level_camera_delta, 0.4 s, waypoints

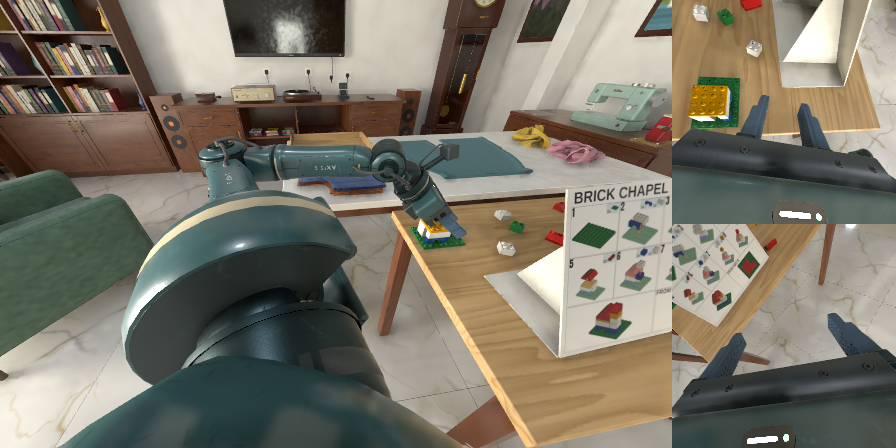R 534 147 -182, 47 65 60, 78 0 -62, 110. L 250 288 376, 76 65 -6, -8 0 -100, 40. Base. Head 69 37. Camera 1200, 0 61 80, 100 0 0

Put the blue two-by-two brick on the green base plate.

L500500500 B508467529
